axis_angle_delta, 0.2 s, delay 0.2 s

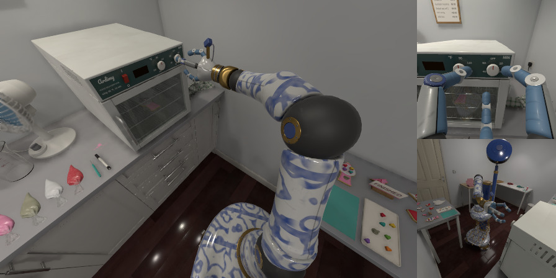R 578 420 422, 37 93 1, 81 -32 -49, 62, tips 0 -39 146, 34 19 147, -34 19 147. Base. Head 15 50. Camera 14 171 667, 61 17 -77, 26 -97 0

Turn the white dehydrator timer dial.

position: 3.3 3.6 -0.4; rotation: -0.08 0.00 -1.00 0.6; gripper: 4.6; thumb: 0.0 0.6 0.0; index: -0.7 -0.4 -0.1; middle: 0.7 -0.3 -0.1
base: 0.0 0.0 0.0
